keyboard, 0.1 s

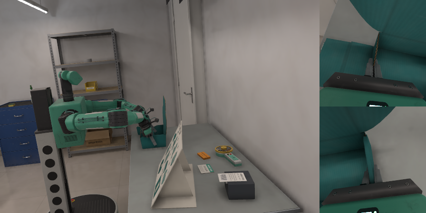R -90 613 1697, 37 93 1, 6 -1 -100, 8. L -93 605 1965, 55 83 4, 8 0 -100, 2. Base. Camera 647, -2 21 98, 100 9 0

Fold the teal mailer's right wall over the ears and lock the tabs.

R> f3 x1 L> x2
